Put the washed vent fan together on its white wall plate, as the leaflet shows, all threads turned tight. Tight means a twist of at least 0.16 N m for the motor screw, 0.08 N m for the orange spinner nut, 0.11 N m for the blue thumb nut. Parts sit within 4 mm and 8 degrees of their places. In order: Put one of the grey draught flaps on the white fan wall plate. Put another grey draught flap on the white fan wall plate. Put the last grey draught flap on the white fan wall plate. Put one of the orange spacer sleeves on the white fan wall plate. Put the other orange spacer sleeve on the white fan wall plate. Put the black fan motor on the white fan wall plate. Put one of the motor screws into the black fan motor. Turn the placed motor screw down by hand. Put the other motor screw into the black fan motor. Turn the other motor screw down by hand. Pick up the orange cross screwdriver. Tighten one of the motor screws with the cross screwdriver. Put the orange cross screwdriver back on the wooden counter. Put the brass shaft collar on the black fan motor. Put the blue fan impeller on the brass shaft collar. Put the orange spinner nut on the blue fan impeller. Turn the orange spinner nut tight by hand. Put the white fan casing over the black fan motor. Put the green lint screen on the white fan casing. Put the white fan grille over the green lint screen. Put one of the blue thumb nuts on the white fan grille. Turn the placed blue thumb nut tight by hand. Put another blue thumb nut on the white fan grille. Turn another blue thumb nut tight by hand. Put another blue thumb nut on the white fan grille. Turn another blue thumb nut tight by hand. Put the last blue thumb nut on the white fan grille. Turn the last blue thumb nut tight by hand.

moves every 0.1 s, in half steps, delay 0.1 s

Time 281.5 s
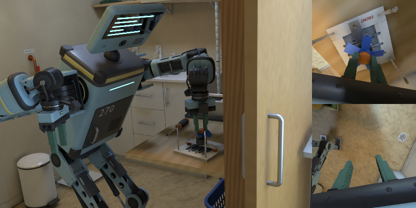C514 R417592493500600500483500401051e346564507 L536610564500600500600500501024e545551640

L500500500500620502500
L500500500500620502500e502504501
L500500500500618502500
L500500500500618502500
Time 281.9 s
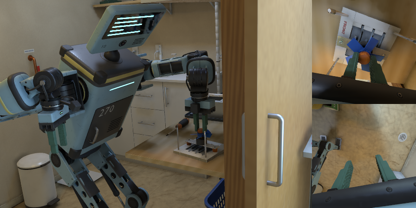C514 R417592494500600500483500401051e347564507 L536610564501600500564499423024e546553641

L500500500500618502500
L500500500502620501500
L500502500502620501500
L500504500502620501500e499506496
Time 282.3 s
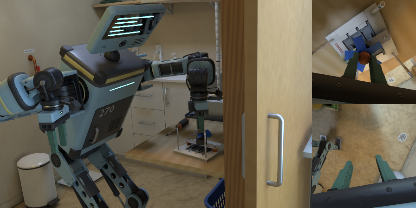C514 R417592493500600500483500401051e347564507 L536610564500600499493499400024e546555641

L500504500500610502500
L500504500500596500500
L500504500500580500500
L500504500500566502500
